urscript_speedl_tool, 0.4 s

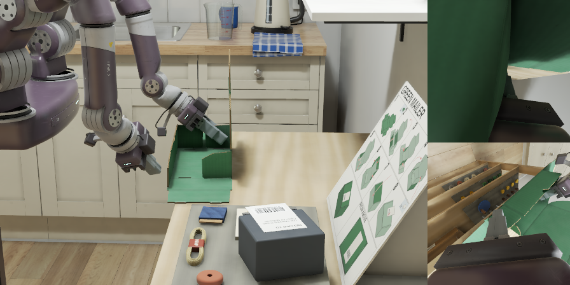R -139 534 1509, 39 71 58, 5 -65 76, 0. L 16 547 1787, 78 62 -9, 12 0 99, 7. Base. Camera 1380, 0 30 95, 100 1 0

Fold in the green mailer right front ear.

speedl(in_tool([-0.116, 0.047, 0.086, -0.01, 0.02, 0.01]), a=5) # right
rq_move(255) # right
speedl(in_tool([0.000, 0.000, 0.001, 0.00, 0.00, 0.00]), a=5) # left
rq_move(235) # left
set_base([0.000, 0.000, 0.000])
